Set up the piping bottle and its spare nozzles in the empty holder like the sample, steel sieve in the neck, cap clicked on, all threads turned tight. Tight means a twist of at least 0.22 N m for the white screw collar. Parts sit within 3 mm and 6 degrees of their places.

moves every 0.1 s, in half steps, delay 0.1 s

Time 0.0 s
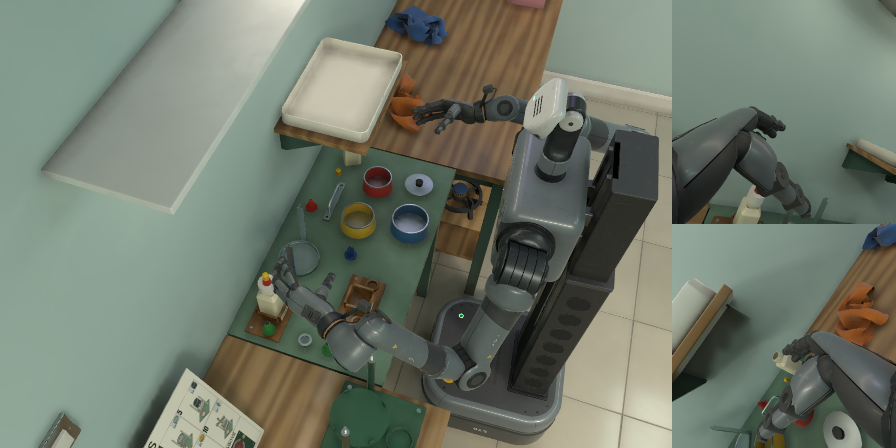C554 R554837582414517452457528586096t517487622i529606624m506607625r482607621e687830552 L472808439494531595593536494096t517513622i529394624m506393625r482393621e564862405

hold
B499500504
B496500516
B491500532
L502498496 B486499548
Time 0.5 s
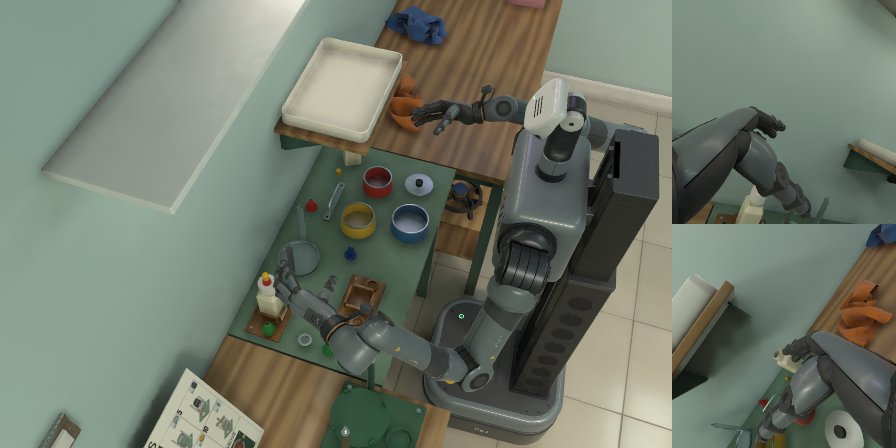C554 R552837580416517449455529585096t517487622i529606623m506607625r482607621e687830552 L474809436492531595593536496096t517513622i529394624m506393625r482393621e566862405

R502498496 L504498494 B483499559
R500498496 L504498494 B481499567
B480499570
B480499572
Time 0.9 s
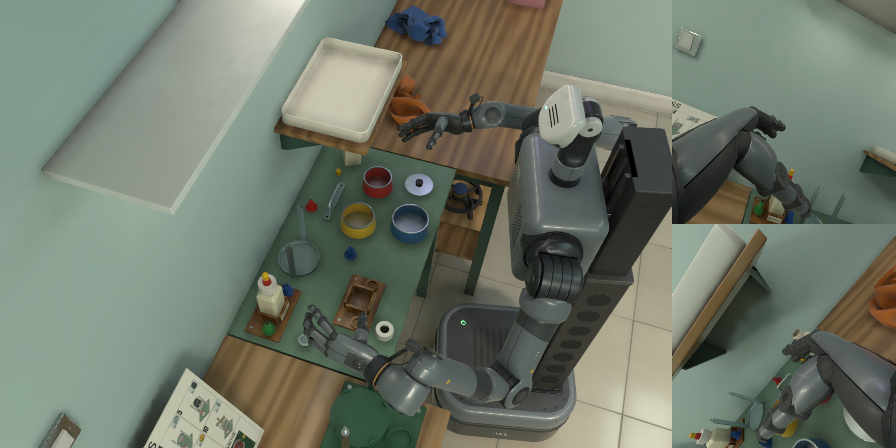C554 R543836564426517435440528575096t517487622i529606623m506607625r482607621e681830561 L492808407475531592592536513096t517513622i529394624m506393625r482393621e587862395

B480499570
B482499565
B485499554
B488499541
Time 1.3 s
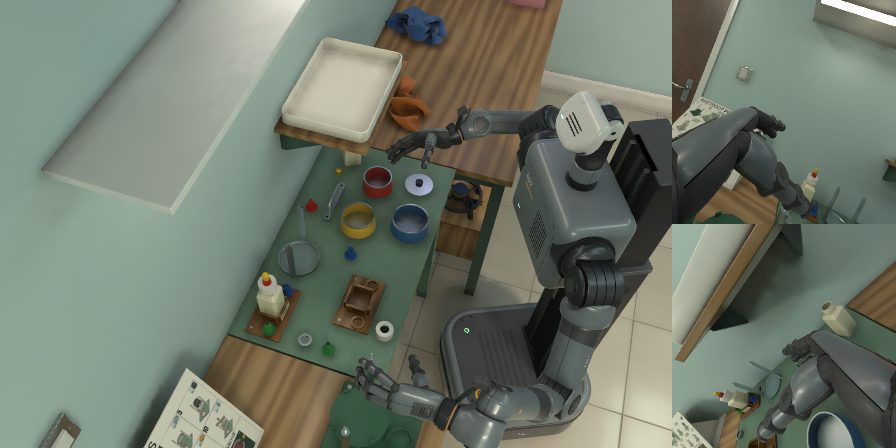C554 R536836543442517420425528560096t517487622i529606623m506607625r482607621e670830572 L521808379455531584587536533096t517513622i529394624m506393625r482393621e619862387

R498502502 L496502504 B492499526
B496500511
R500502504 L496500504
hold
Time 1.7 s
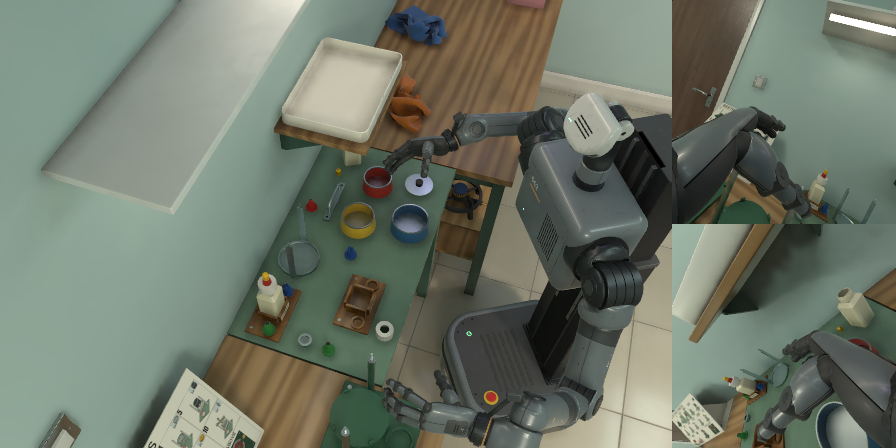C554 R535837538446517417422528556096t517487622i529606623m506607625r482607621e667830573 L528808374451531581585536538096t517513622i529394624m506393625r482393621e626862387

hold
hold
hold
hold
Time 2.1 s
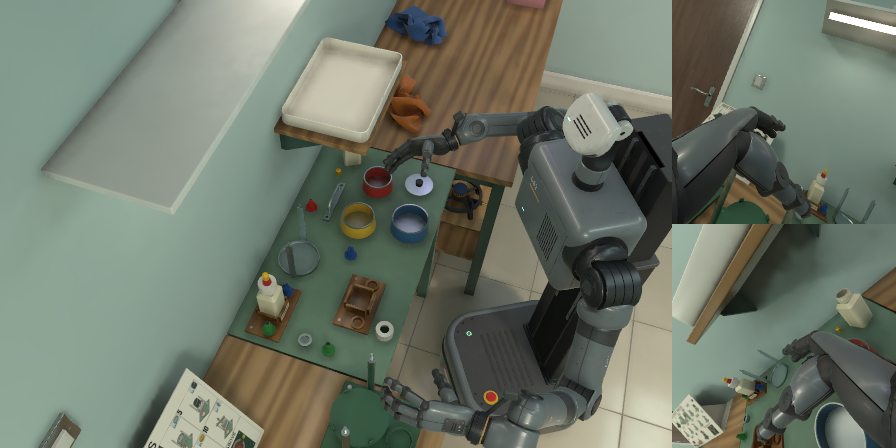C554 R535837539446517418423528557096t517487622i529606623m506607625r482607621e668830573 L528808375451531582586536537096t517513622i529394624m506393625r482393621e625862387

hold
Rm500499500
Rm500488501r501494501
Rm500457489r503467498
Ri500499500m500442465r505439475
Rm500456456r504445454
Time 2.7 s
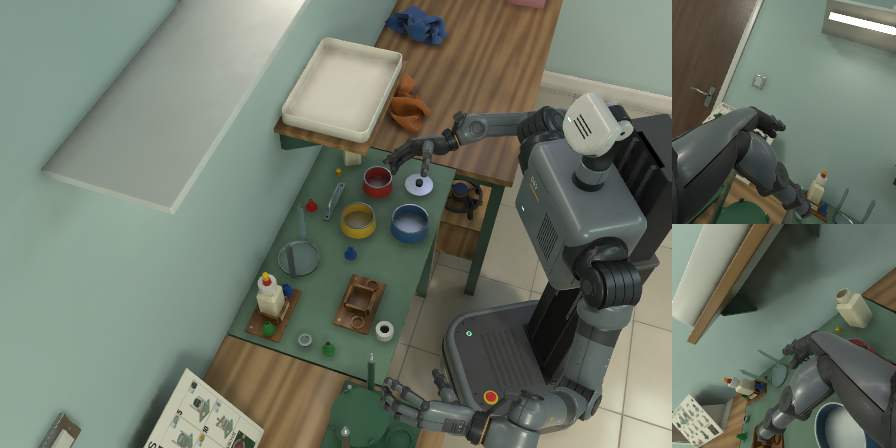C554 R535837539446517418423528557081t517487622i529606624m506564613r485571618e668830573 L528808375451531582585536538096t517513622i529394624m506393625r482393621e625862387

Rm500479466r502469451
Rr500492473
Rm500498493r500498491
Rm500500495r500500495
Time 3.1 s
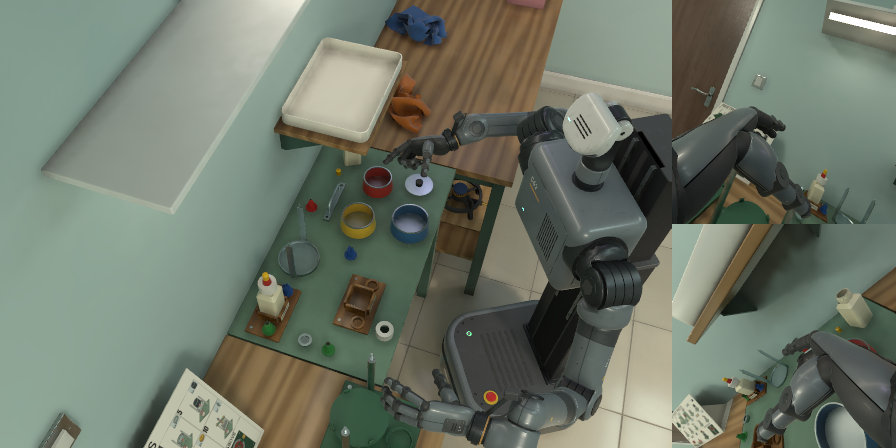C554 R535837539446517418423528557071t517487622i529605624m506544579r487540571e668830573 L528808374451531582585536538096t517513622i529394624m506393625r482393621e626862387

R498500500496500500500t500505501i499490501
R496500500486502497500t500510502i498485502
R492500498474504493500t500510501i499485501
R488498497462506490500t500512500i499487500
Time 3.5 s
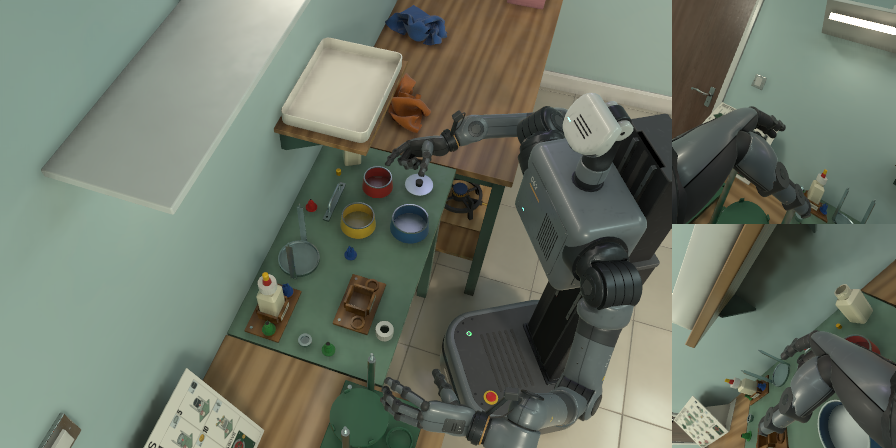C554 R534836539445510417424536555055t517496624i528591625m506544575r487540567e667832573 L528808374451531582585536538096t517513622i529394624m506393625r482393621e626862387

R482498497451508487500t500512500i499489500
R476500497437510485500t500512500i499489500
R472502497427512482500t500514500i500495500
R470504496421512478500i500495500
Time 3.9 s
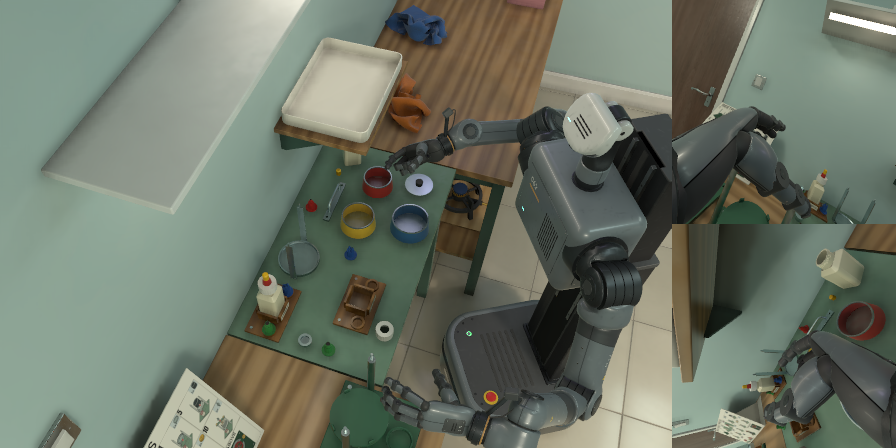C554 R529835538439480424434565536034t517510624i526578625m506544575r487540567e663837573 L528808375451531582585536538096t517513622i529394624m506393625r482393621e626862387

R466506496417512476500i499492499m500500499r500500499
R464510496417514476500t500497500i500498500m500499500r500500499
R464514496417516474500t500501500r500499500e467510522
R464516496417518472500r500500501e462502534
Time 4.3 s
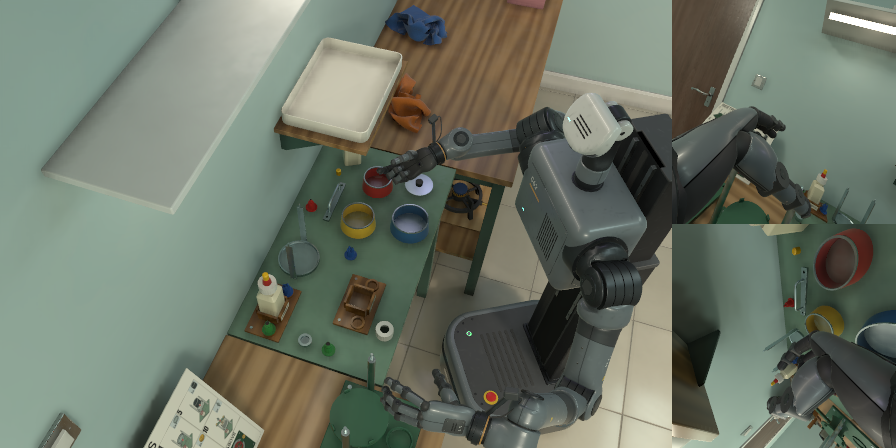C554 R521837538425454452450586494028t517514624i526575625m506543575r487540566e656842575 L528808374451531582585536538096t517513622i529394624m506393625r482393621e626862387

R464516496415518474500e458496540
R464518496417520474500e452492544
R466520498417522472500m500501500e450492541
R470516498417522476500e452500530
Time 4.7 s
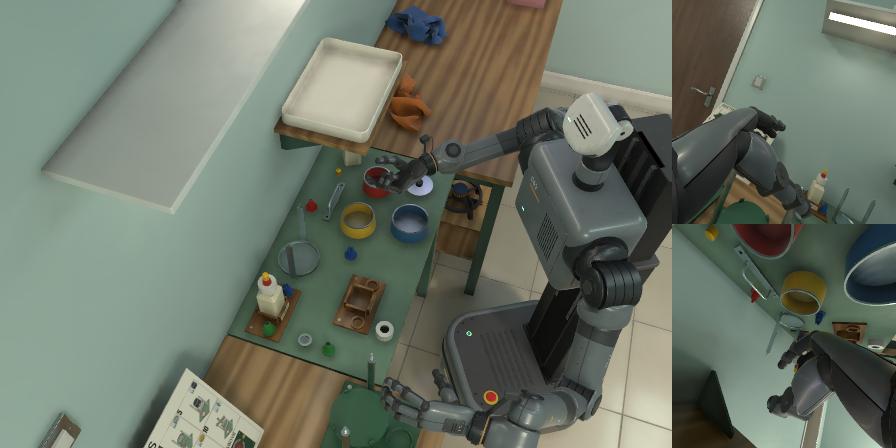C554 R513839538412453495462576448026t517517623i526576625m506543575r487540567e646842583 L528808375451531581585536538096t517513622i529394624m506393625r482393621e626862387

R472520499417520472500e457508516
R474514497417520474500e460516504
R474518495415518472500
R472518491417514470500
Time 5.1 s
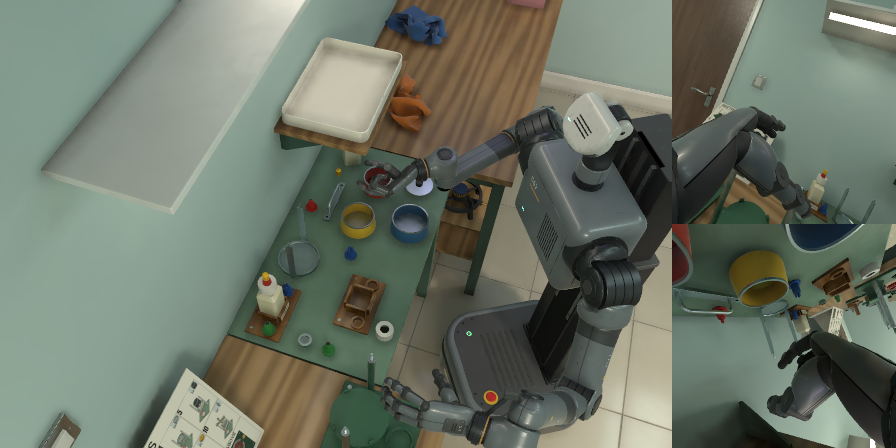C554 R507844539407476528464546419027t517517623i526576625m506544575r487540567e639844584 L528808374451531581585536538096t517513622i529394624m506393625r482393621e626862387

R471518484418510466500
R471520480420506464500
R473524477422504460500
R473526473422504456500
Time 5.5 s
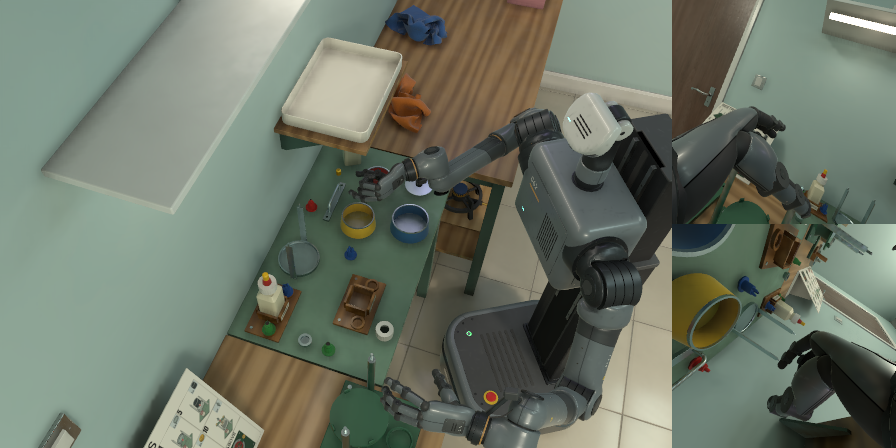C554 R500851535410528534463495407027t517517623i526576625m506544575r487540567e626847586 L528808374451531582585536538096t517513622i529394624m506393625r482393621e626862387

R476526469424506454500
R476528469426508450500
R479532473431508444500
R483534479435510441500
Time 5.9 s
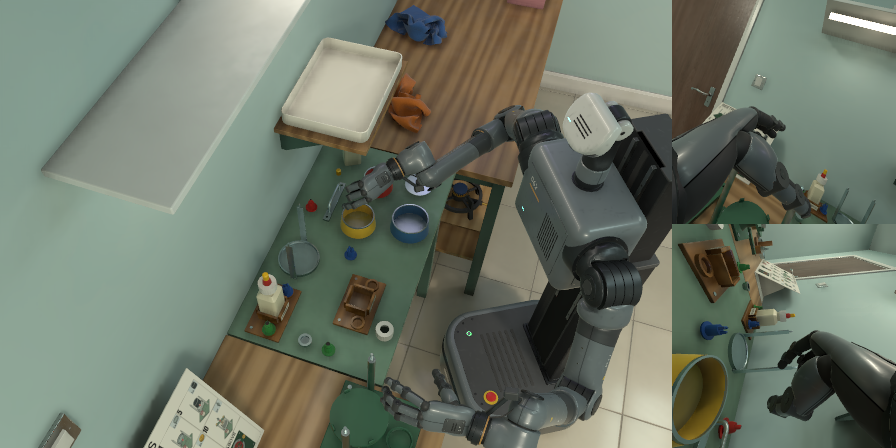C554 R496859528431572511450464422027t517517623i526576625m506544575r487540567e614845589 L528808374451531581585536538096t517513622i529394624m506393625r482393621e626862387

R487534483441514435500
R491534487448516431500
R496532492452518429500e448484505
R504524494456520428500e450490499
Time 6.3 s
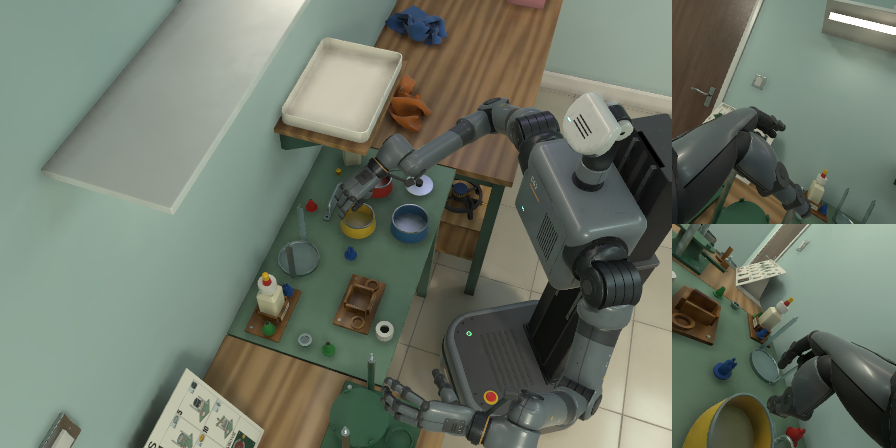C554 R495866524468594486426466442027t517517623i526576625m506544575r487540567e605841591 L528808375451531581585536538096t517513622i529394624m506393625r482393621e626862387

R508516494462520430500
R510510493469516436500
R509510486475512445500
R505514480482510457500
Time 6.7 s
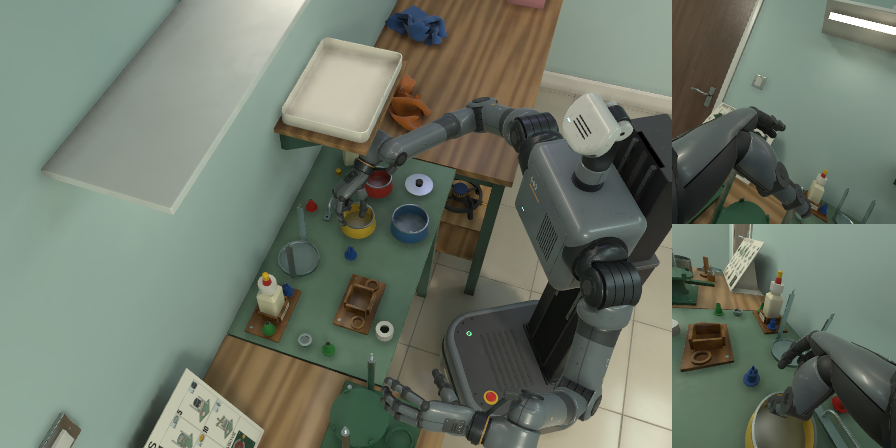C554 R498870521516590460408498460027t517517623i526576625m506544575r487540567e593839590 L528808375451531581585536538096t517513622i529394624m506393625r482393621e625862387

R503520478487508471500
R501520480495504486500
R499514486498500494500
R498508494
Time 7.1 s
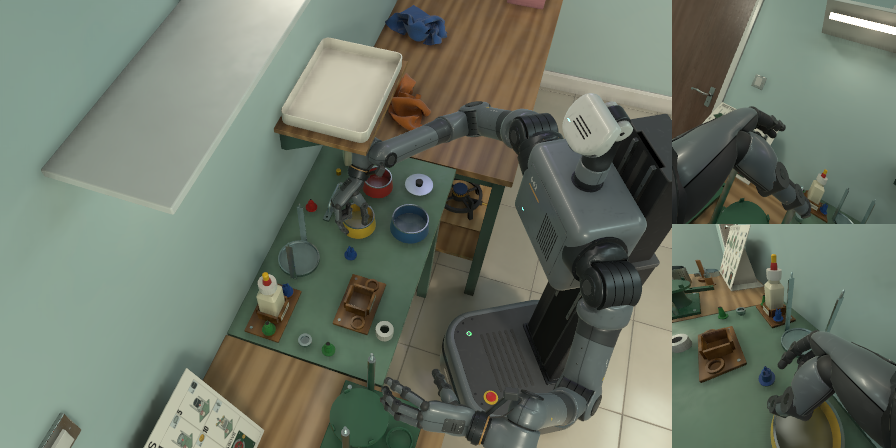C554 R499873517527585454408510463027t517517623i526576625m506544575r487540567e589841587 L528808374451531581585536538096t517513622i529394624m506393625r482393621e625862387

hold
R500502500
hold
hold
R493510486t500502500i500497500
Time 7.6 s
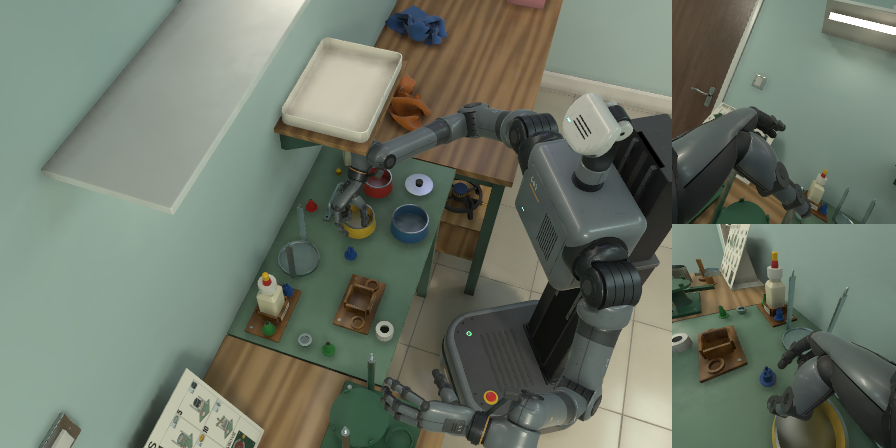C554 R499874517527585454408509462027t517517623i526576625m506544575r487540567e589841587 L528808374451531582585536538096t517513622i529394624m506393625r482393621e625862387

R486522469t500503500i500496500r500500499
R482530461t501515498i499485497m500500498r500500497
R484534463t500501500i500498500m500499500r500500499
R492540470t500512498i499488497m500499498r500500499
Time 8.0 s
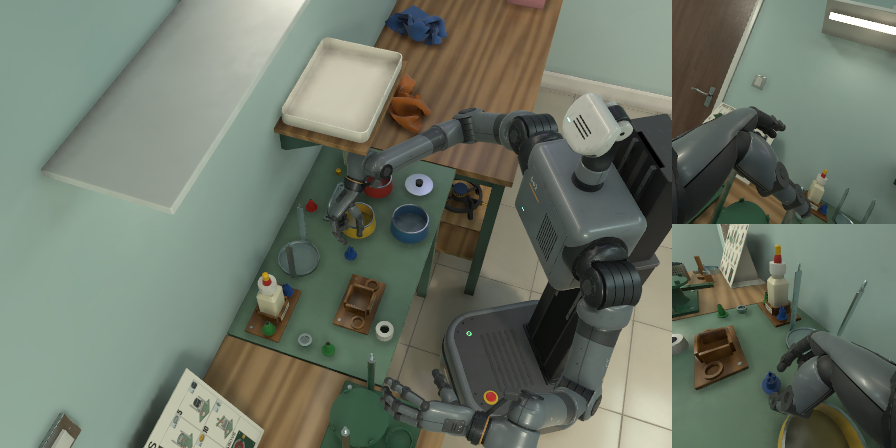C554 R495880509528585455408510462013t518526623i525566624m506544574r487540565e585844582 L528808374451531582585536538096t517513622i529394624m506393625r482393621e625862387

R499540482t499495501i500506501m500500501r500500501
R503532490r500500501
R504522496
R502512498
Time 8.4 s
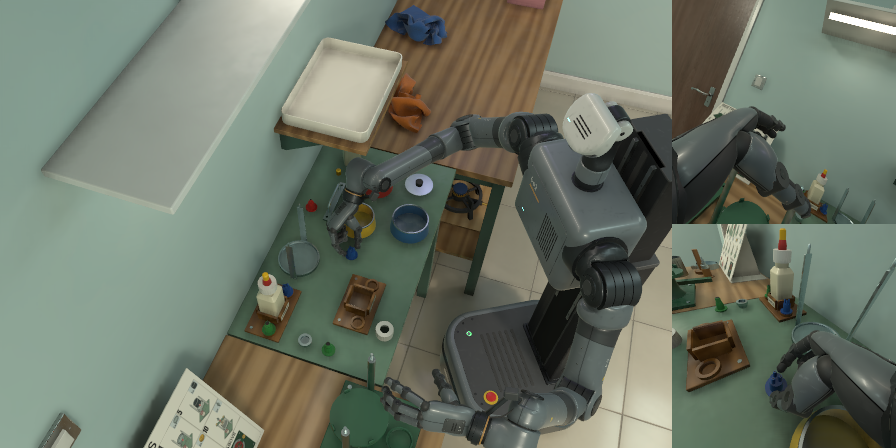C554 R496887507527585455408510462019t517522624i526571625m506544575r487540566e585847580 L528808375451531582585536538096t517513622i529394624m506393625r482393621e625862387

hold
R500502500
hold
hold
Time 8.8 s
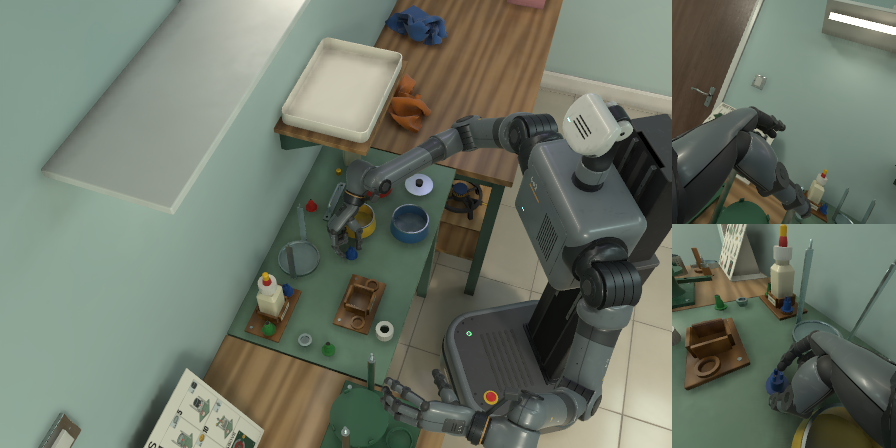C554 R496888507527585455408509462020t517521624i526571625m506544575r487540566e585847580 L528808374451531582585536538096t517513622i529394624m506393625r482393621e625862387

hold
R504498500t500507500i499495500
R506500500t500513500i499490500
R504500500i499489500
Rt501503499i500498499
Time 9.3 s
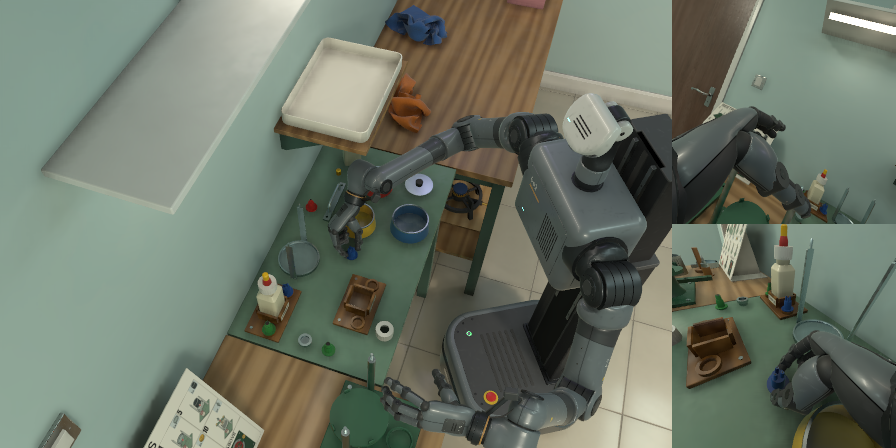C554 R496888507527585455408509462007t516530624i525564625m506544575r487540566e586847580 L528808375451531582585536538096t517513622i529394624m506393625r482393621e625862387

Rt501505498i500495498m500500498r500500498
R500498500t501509497i499492497m500500497r500500497
R502484500500504500500i499491498
R504470496500508500500m500500497r500500497
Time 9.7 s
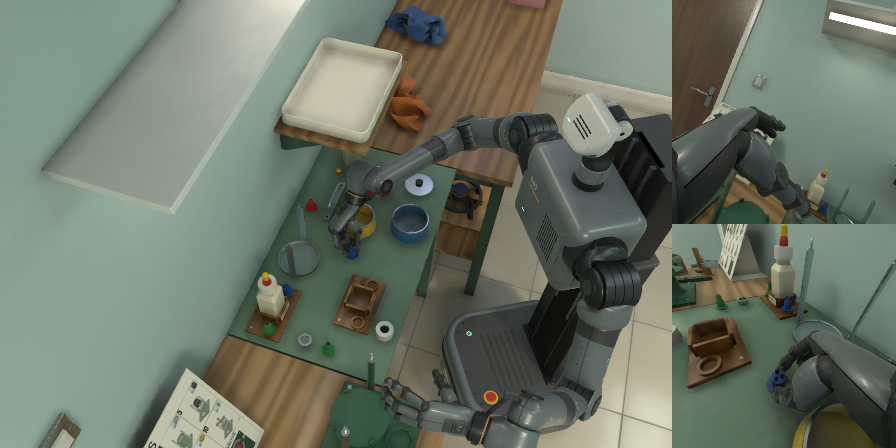C554 R496887507527585455408510463006t516531623i525563624m506544573r487540564e586847580 L528808374451531582585536538096t517513622i529394624m506393625r482393621e625862387

R509466490500518500500t502509498m500500497r500500497
R513470485500528500500i499491497m500500497
R517480479500534500500m500500497r500500497
R519492475500536500500
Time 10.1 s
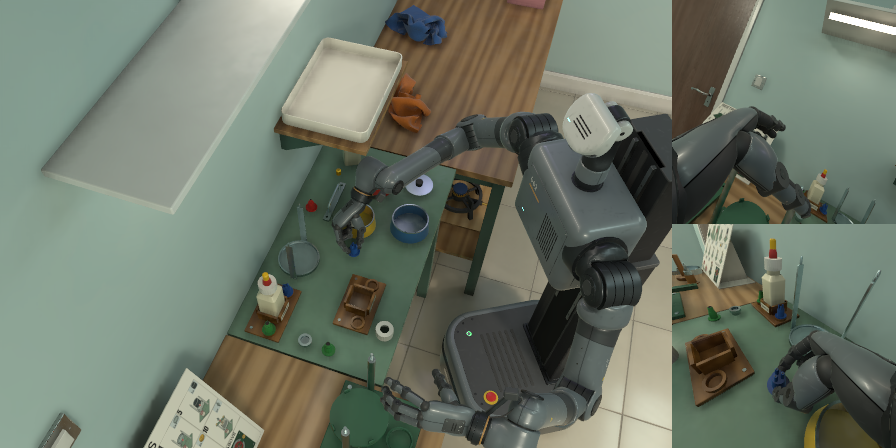C554 R499880503518585450402510481006t516531623i525563624m506544569r487540561e590849580 L528808375451531582585536538096t517513622i529394624m506393625r482393621e625862387

R521498475500536500500t503510498m500500497r500501497
R521500475500536500500
R523496477500538502500m500500497r500501498
R525496477500538502500
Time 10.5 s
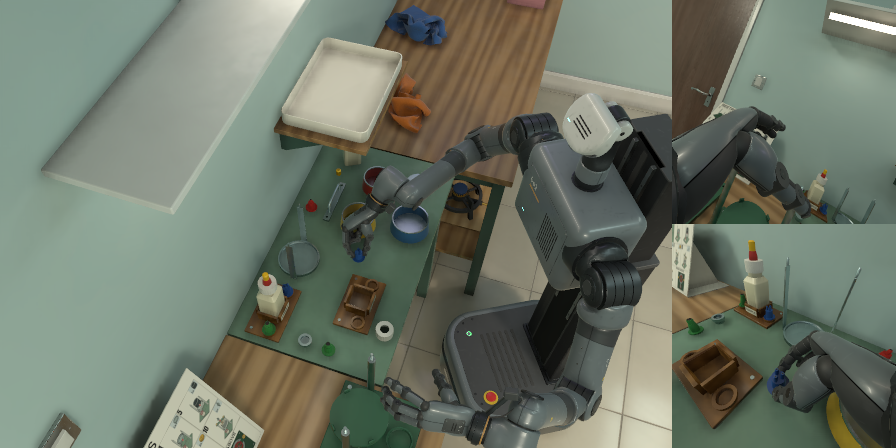C554 R503880498504585448401509509006t516531623i525563624m506544566r487541558e598857574 L528808375451531582586536538096t517513622i529394624m506393625r482393621e625862387

R525494477498538500500
R523494477498538500500m500501498r500501499
R525496477500538500500
R525498477500536500500
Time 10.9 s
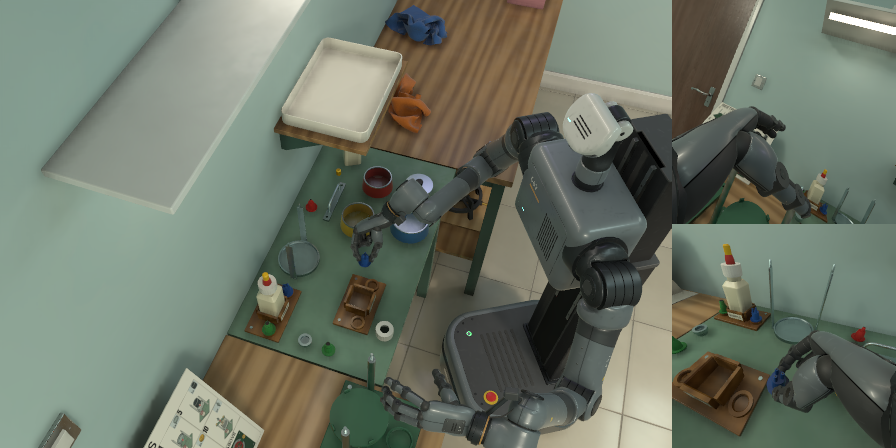C554 R508879493488585448407509536006t516531623i525563624m506545563r486542556e604864565 L528808374451531582585536538096t517513622i529394624m506393625r482393621e625862387

R525496475500536500500
R525498475500538500500
R523498477500538500500
R523498477500536498500
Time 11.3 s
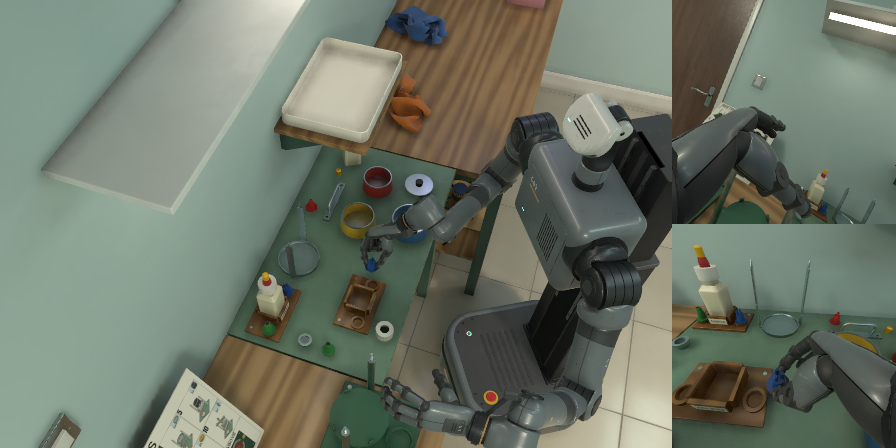C554 R513878489476585452419509558006t516531623i525563624m506545563r486542556e607868556 L528808374451531582585536538096t517513622i529394624m506393625r482393621e625862387

R523498477500536498500
R521498479500536500500
R517502481500530500500e496504462
R515506485500524500500e485500481
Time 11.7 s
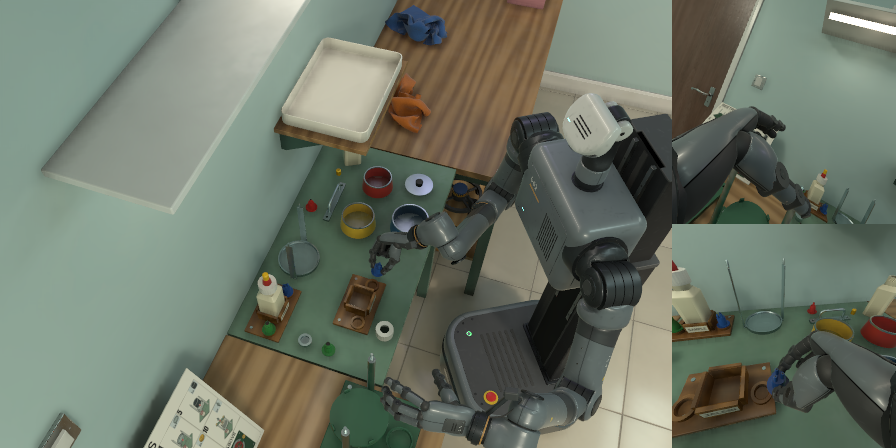C554 R517878484463585461439510579006t516531623i525563624m506545563r486542556e608871543 L528808374451531582585536538096t517513622i529394624m506393625r482393621e625862387

R511512491500518500500e484498495
R504514496500512498500e488498501
Re492498502
R502504500
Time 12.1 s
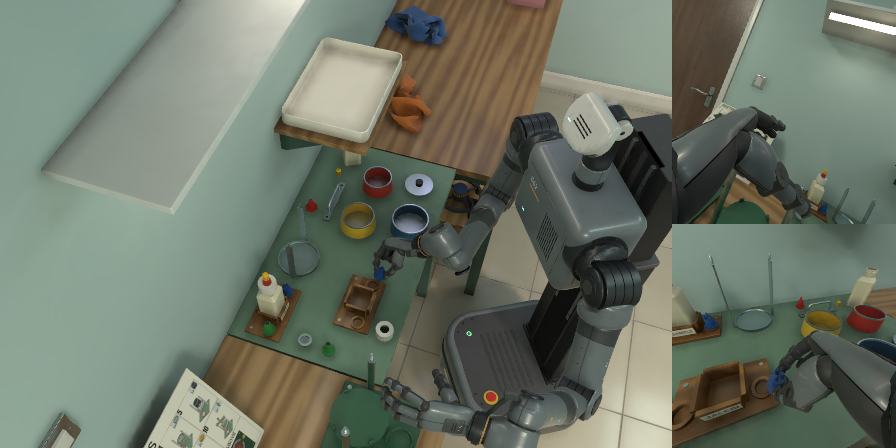C554 R519880483460585465447510584006t516531623i525563624m506545563r486542556e605871542 L528808374451531582585536538096t517513622i529394624m506393625r482393621e626862387

R502502500
R500502500
hold
hold
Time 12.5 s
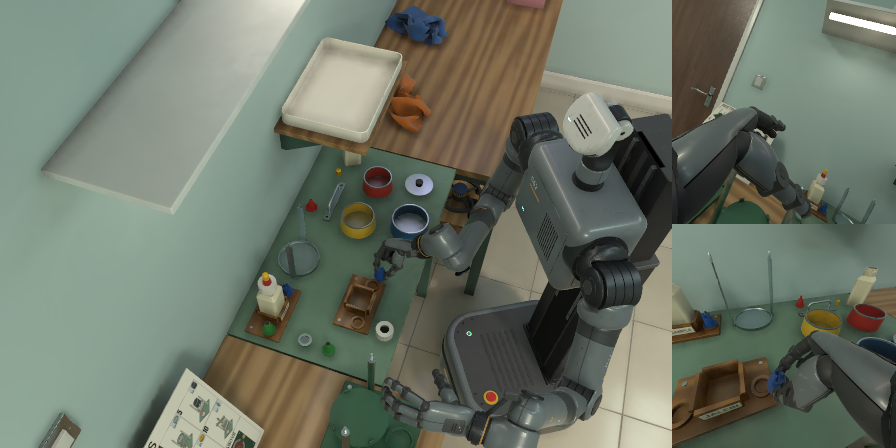C554 R519881483461585465447510584006t516531623i525563624m506545563r486542556e605871542 L528808374451531582585536538096t517513622i529394624m506393625r482393621e626862387

hold
R487502489500504500500
R473506479498508500500
R469512476496510498500
R477516483
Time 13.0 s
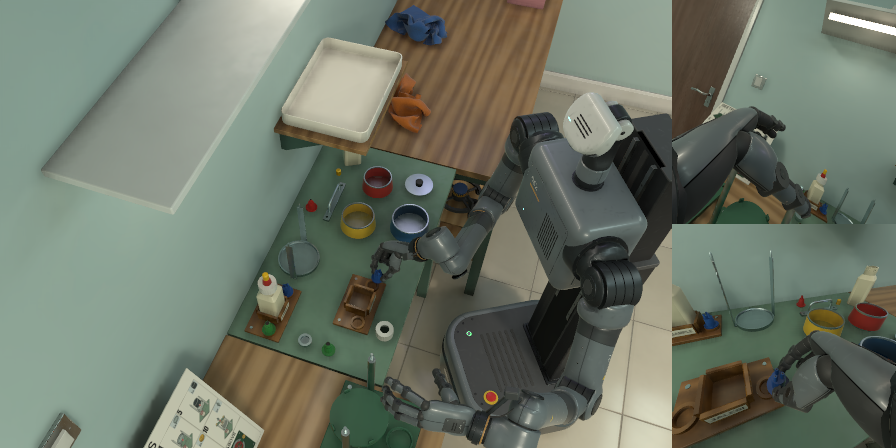C554 R515882480459585466450511586006t516531623i525563624m506545563r486542556e602871537 L528808375451531581585536538096t517513622i529394624m506393625r482393621e626862387

R488514493498504500500
R498510500
R500510500e493500512
R500512500e489498515
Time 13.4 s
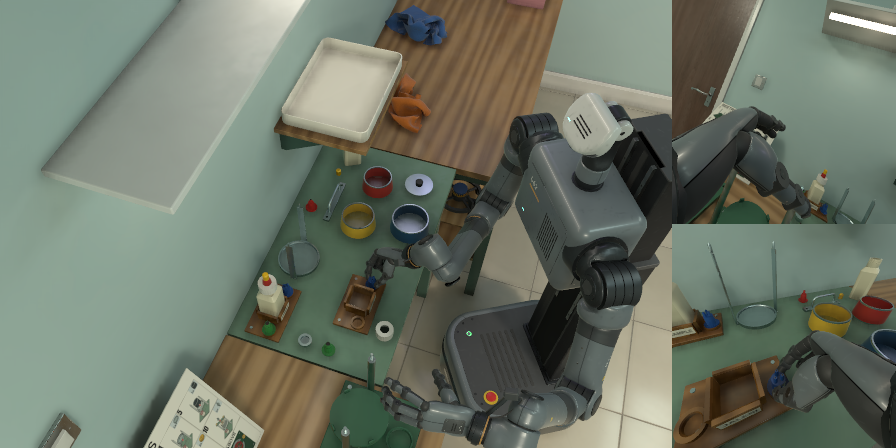C554 R513884479459584466453512587004t516533623i525560624m506545563r486542556e601871536 L528808375451531582585536538096t517513622i529394624m506393625r482393621e626862387

Re491498510
hold
R496506496
hold
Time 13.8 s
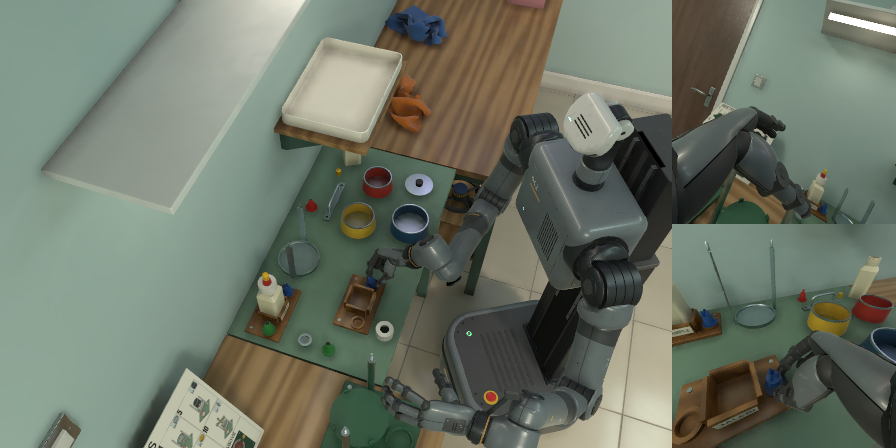C554 R513885479459584466453512587004t515532623i525561624m506545563r486542556e600870538 L528808375451531582585536537096t517513622i529394624m506393625r482393621e625862387

hold
R498502498
R500498500500502502500
R502500500496508506500t504509497
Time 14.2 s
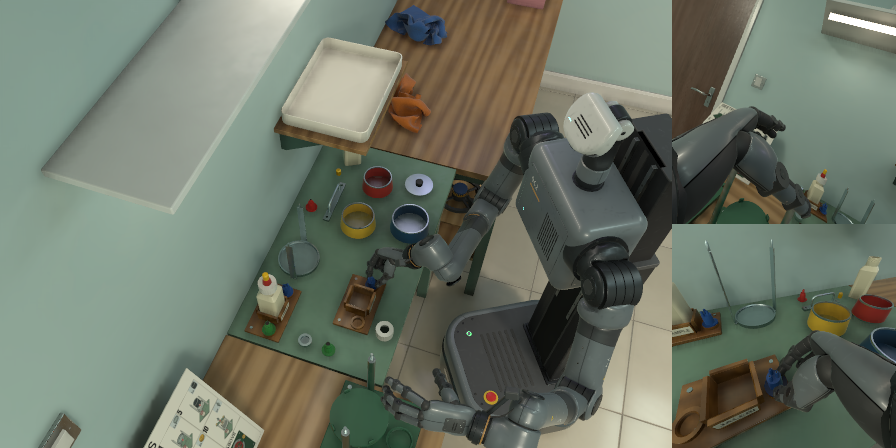C554 R513885479459584466453512587004t516533623i525561624m506545563r486542556e600871538 L528808375451531582585536537096t517513622i529394623m506393625r482393621e625862387

R502502500491514512500
R502502500489518515500
R502504500491520514500t503504499i500499500m500499502r500500501
R502504500496512508500m500499503r500500502
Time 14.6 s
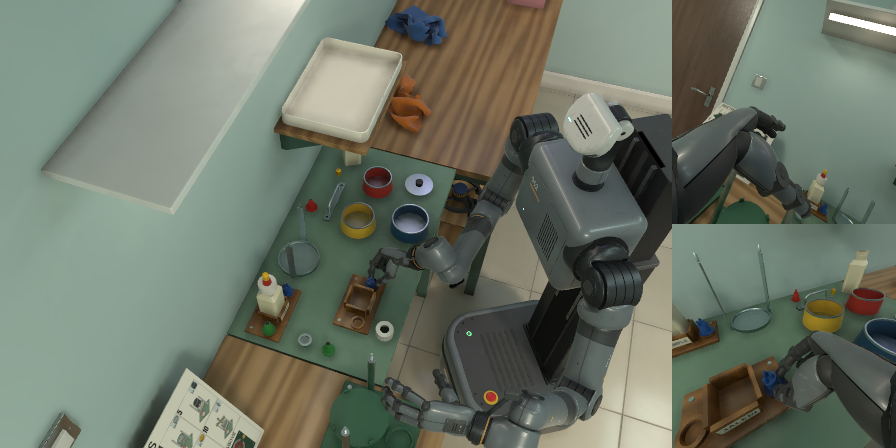C554 R514884479448578466461514591001t516534622i525558623m506545563r486542556e604871537 L528808374451531582585536538096t517513622i529394624m506393625r482393621e626862387

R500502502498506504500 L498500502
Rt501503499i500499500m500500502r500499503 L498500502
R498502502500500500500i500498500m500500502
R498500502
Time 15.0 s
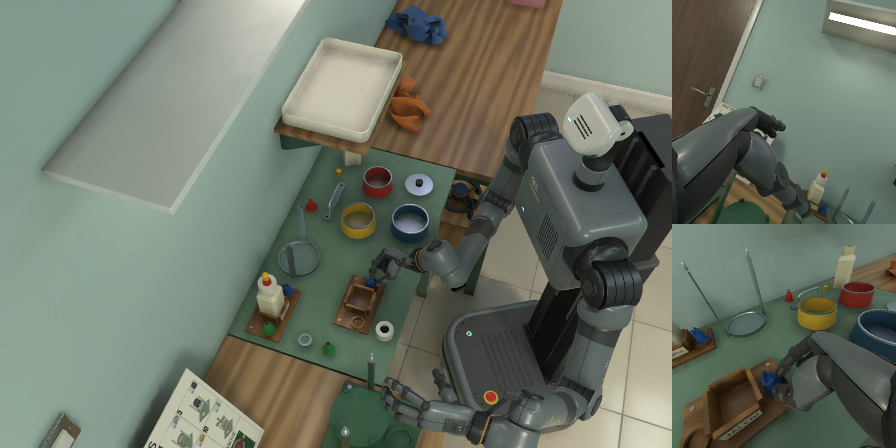C554 R514884479444576467464514592001t517534622i525559623m506544566r487542559e604871537 L528808375451531581585536538096t517513622i529394624m506393625r482393621e626862387

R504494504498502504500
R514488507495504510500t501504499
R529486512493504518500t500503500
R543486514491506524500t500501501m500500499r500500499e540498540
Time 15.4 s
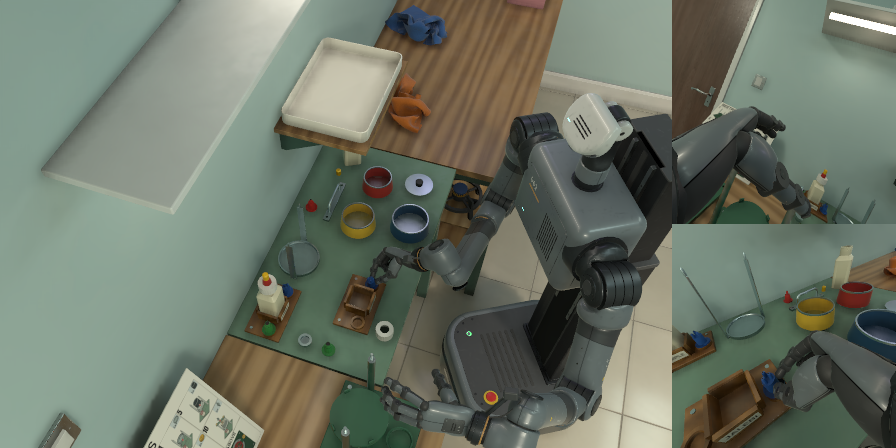C554 R516882480440573466465515593000t518537622i524557623m506544567r487541560e608871540 L527808375451531582586536538096t517513622i529394624m506393625r482393621e625862387

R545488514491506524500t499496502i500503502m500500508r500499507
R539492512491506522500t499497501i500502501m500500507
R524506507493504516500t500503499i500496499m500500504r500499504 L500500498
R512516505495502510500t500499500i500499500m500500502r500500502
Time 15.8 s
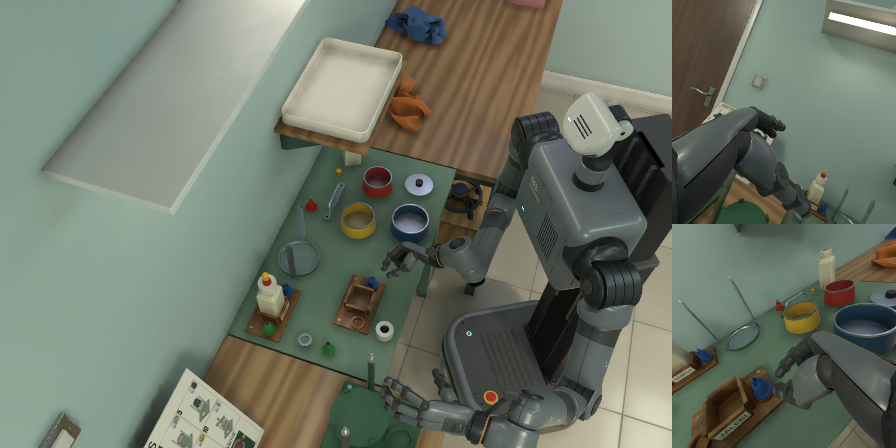C554 R525880483428559464467516593000t517535623i525559625m506544574r487540566e616870547 L528808375451531582586536537096t517513622i529394624m506393625r482393621e625862387

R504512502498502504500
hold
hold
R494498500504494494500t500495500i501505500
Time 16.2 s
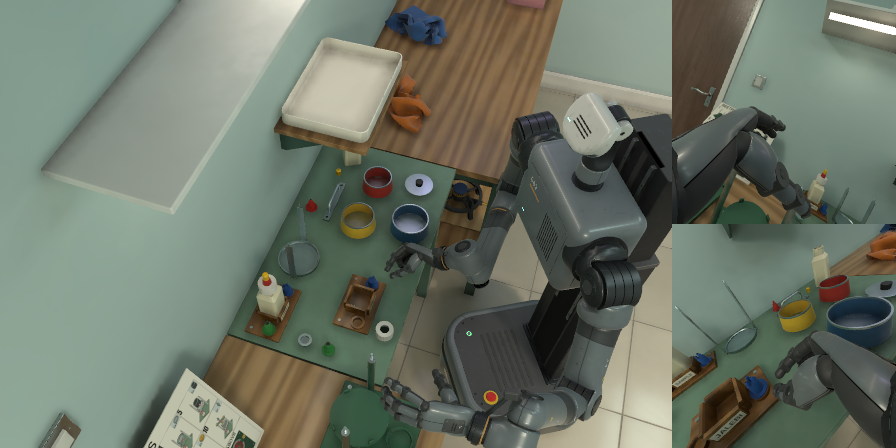C554 R525882483426557464467516593000t517535623i524558625m506544575r487540567e617870548 L528808374451531582585536538096t517513622i529394624m506393625r482393621e625862387

R488496497511486489500t500490500i501510500
R484494497513482487500t500487500i501513500
R482492497515480485500
R482492497515478483500
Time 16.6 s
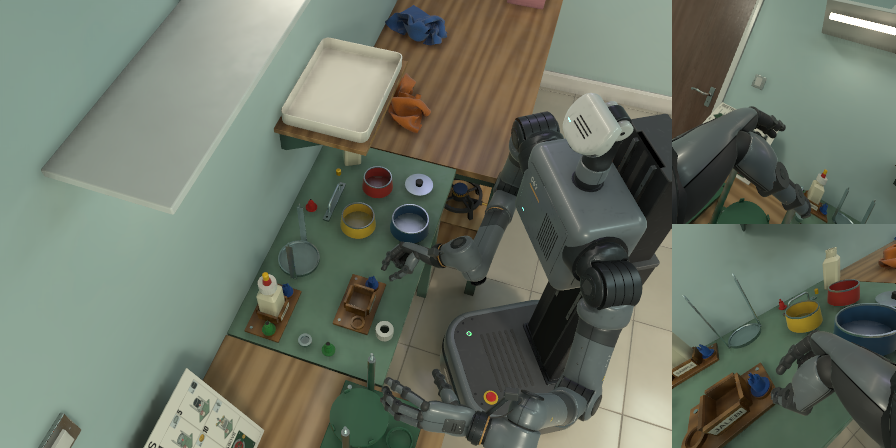C554 R523881483433564462460513591013t517526623i525567625m506544575r487540567e614870548 L528808374451531582585536538096t517513622i529394623m506393625r482393621e625862387

R480494497515478483500
R480494495517478483500
R480492495517478483500
R482492495515478483500e458496500
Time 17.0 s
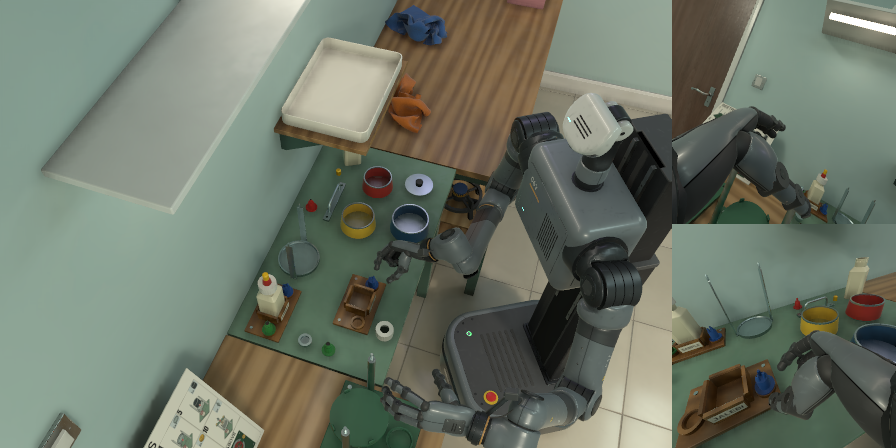C554 R519880482450577461446507584020t517521623i526572625m506544575r487540567e606870547 L528808374451531582585536538096t517513622i529394624m506393625r482393621e625862387

R482494495515480483500
R480494497515480483500
R480496495515478483500
R482508493515482485500
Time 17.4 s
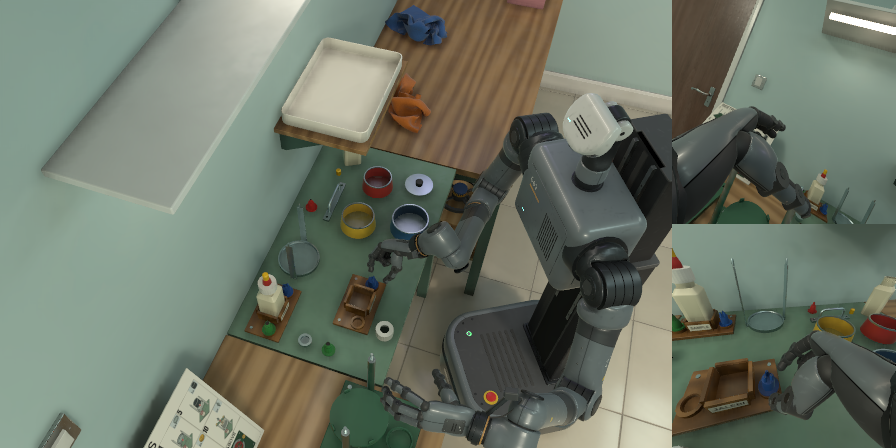C554 R516879481467587464434506575021t517521623i526572625m506544575r487540567e597869547 L528808374451531582585536538096t517513622i529394624m506393625r482393621e625862387

R484520491513486489500
R488526491506492494500
R494528494
R498518496
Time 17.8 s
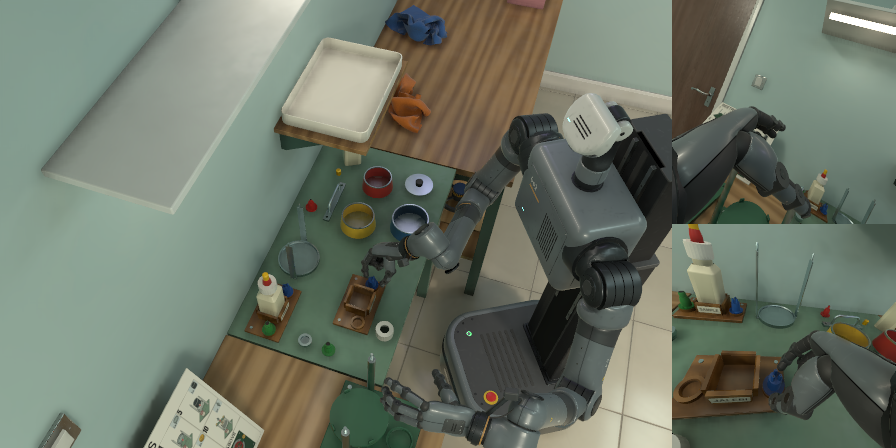C554 R513884479476592468428506569021t517521623i526572625m506544575r487540567e594868545 L528808374451531582585536538096t517513622i529394624m506393625r482393621e625862387

R500508500
hold
hold
hold
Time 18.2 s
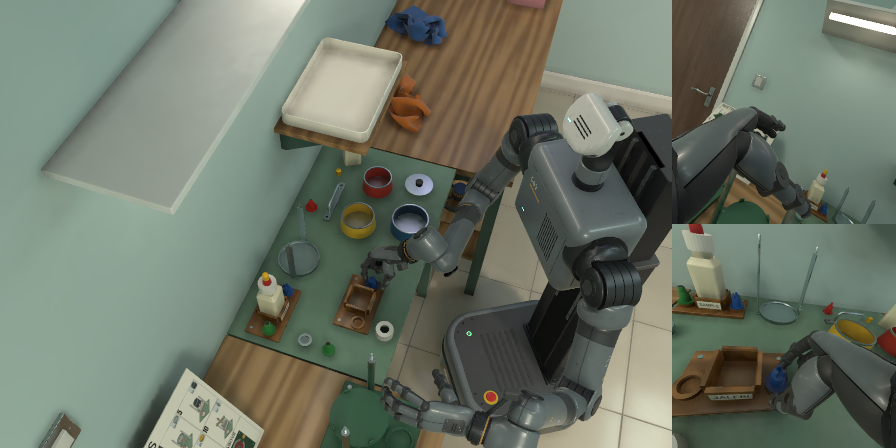C554 R513886479476592468428506569021t517521623i526572625m506544575r487540567e595869545 L528808374451531582585536538096t517513622i529394624m506393625r482393621e625862387

R500496500t500505500i500495500
R498492500t500511500i499490500
Rt500511500i499489500
Rt500502500i500497500
Rt500502499i500496498m500500499r500500499
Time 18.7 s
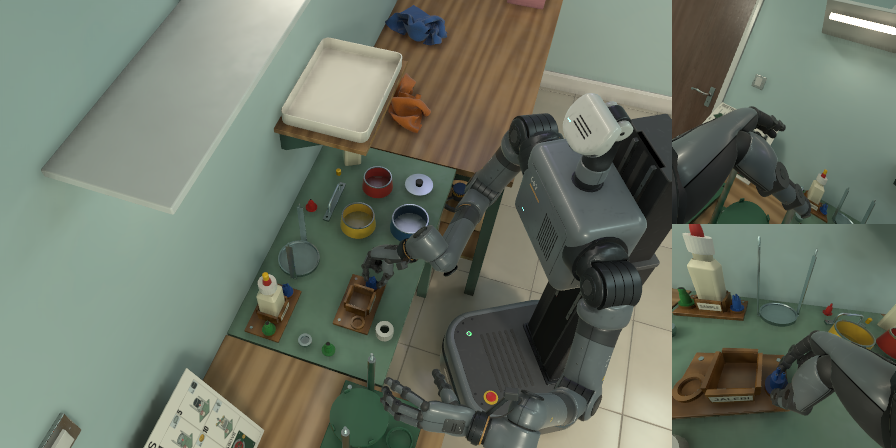C554 R513885479476592468428506569007t517530623i525564625m506544575r487540567e594868545 L528808374451531582585536538096t517513622i529394624m506393625r482393621e625862387

Rt501506498i500493497m500500497r500500497
Rt501508498i499491497
Rt501508498m500500497r500500497
R500500500500506500500m500500497r500500497
